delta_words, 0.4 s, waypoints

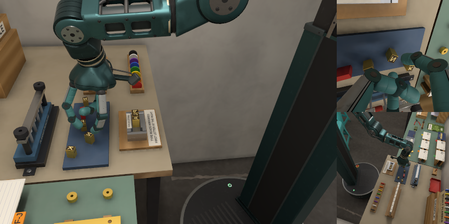R -161 424 475, -11 95 -29, -35 -31 -88, 35, tips 0 29 106, 21 12 153, -21 12 153. Base. Camera 487, 4 62 78, 100 -6 0

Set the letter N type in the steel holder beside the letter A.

R down 26 tipaway 0 open 1t500500499i500500500m500500500 B500500500
